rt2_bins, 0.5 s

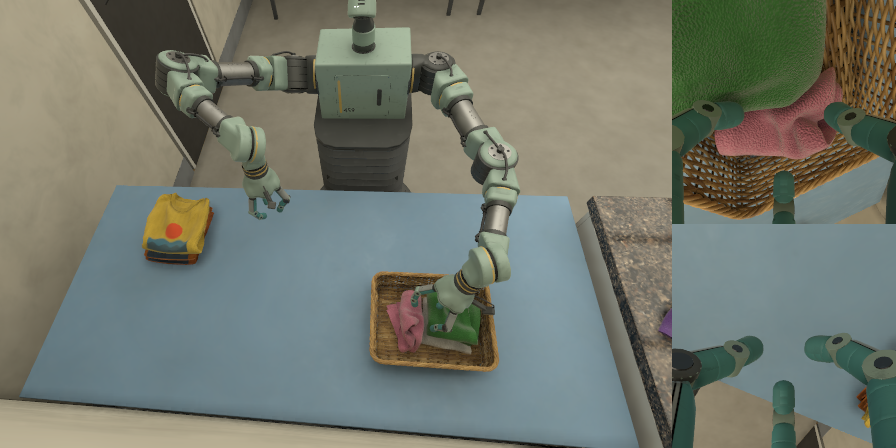R 476 -243 1009, 8 0 -100, 0 -100 0, 36, tips 0 -26 146, 23 13 146, -23 13 146. L 712 198 902, 19 -38 -91, 98 17 13, 68, tips 0 42 147, 36 -21 147, -36 -21 147. Base. Camera 986 37 1835, -49 -10 -87, -8 99 -7

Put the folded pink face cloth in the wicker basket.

0 128 128 128 128 128 128 190 128 128 128 128 128 128 128 128 128 125 116 158 152 136 154 133 128 128 128 128 128 128 128 128 128 128 128 128
